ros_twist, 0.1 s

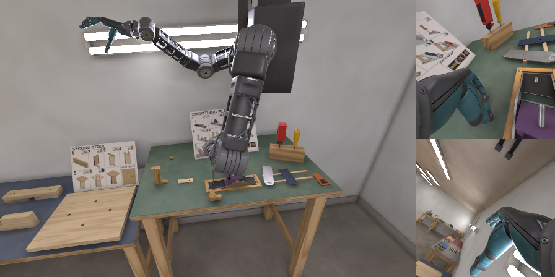R 720 127 698, 75 35 -57, 52 24 82, 96, tips 15 -12 123, 21 106 124, 4 106 125, -13 107 122. L 144 15 12, -17 7 -98, 40 92 0, 10, tips 17 -29 106, 18 -65 108, 6 -43 74, -10 -41 66. Base. Camera -17 857 680, 29 -83 -47, -95 -30 -5

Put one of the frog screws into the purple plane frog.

right_twist: {linear: {x: 0.000, y: 0.000, z: 0.000}, angular: {x: 0.00, y: 0.00, z: 0.00}}
right_gripper: {position: 0.096}
right_thumb: {thumb_x: 0.000, thumb_y: 0.000, thumb_z: 0.000}
right_index: {index_x: 0.000, index_y: 0.000, index_z: 0.000}
right_middle: {middle_x: 0.000, middle_y: 0.000, middle_z: 0.000}
right_ring: {ring_x: 0.000, ring_y: 0.000, ring_z: 0.000}
left_twist: {linear: {x: -0.010, y: -0.036, z: -0.033}, angular: {x: 0.01, y: 0.00, z: -0.59}}
left_gripper: {position: 0.010}
left_thumb: {thumb_x: 0.000, thumb_y: 0.000, thumb_z: 0.000}
left_index: {index_x: 0.000, index_y: 0.000, index_z: 0.000}
left_middle: {middle_x: 0.000, middle_y: 0.000, middle_z: 0.000}
left_ring: {ring_x: 0.000, ring_y: 0.000, ring_z: 0.000}
cmd_vel: {linear: {x: 0.000, y: 0.000}, angular: {z: 0.00}}
